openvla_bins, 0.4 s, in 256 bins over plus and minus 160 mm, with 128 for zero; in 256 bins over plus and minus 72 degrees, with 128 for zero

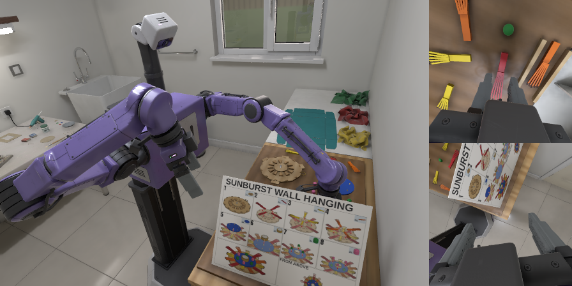R -49 84 613, 39 77 51, 11 51 -85, 94. L 393 271 913, 9 85 52, -27 52 -81, 30. Base. Camera 791, -9 -85 -52

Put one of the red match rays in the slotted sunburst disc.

128 128 128 128 128 128 255 129 141 136 128 128 128 81 128 128 128
